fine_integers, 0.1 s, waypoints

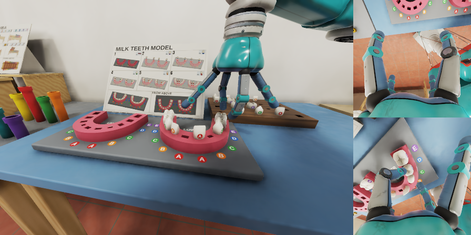R 318 -256 894, 1 1 -100, -87 49 0, 35, tips 0 -24 123, 95 0 109, 0 24 123, -92 0 112. L 391 90 1091, 0 0 -100, 0 -100 0, 126, tips 0 73 123, 73 0 123, 0 -73 123, -73 0 123. Base. Head -29 23. Camera 159 -44 976, 81 -44 -39, -48 -88 0
31824,-25572,89356,-15842,27024,50,3523,0,-2431,12346,9542,0,10932,0,2432,12345,-9197,0,11225,39114,9049,109056,31413,-1,-32,12610,0,7273,12312,7278,0,12309,0,-7278,12309,-7280,0,12308,0,0,0,-4982,4013

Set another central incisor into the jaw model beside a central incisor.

31865,-30452,89326,-16660,26684,85,3478,0,-2430,12356,9513,0,10989,0,2418,12351,-9483,0,10945,39124,9039,109078,31421,2,-6,12610,0,7273,12311,7278,0,12309,0,-7278,12309,-7280,0,12308,-97,-1,-11,-4956,4076
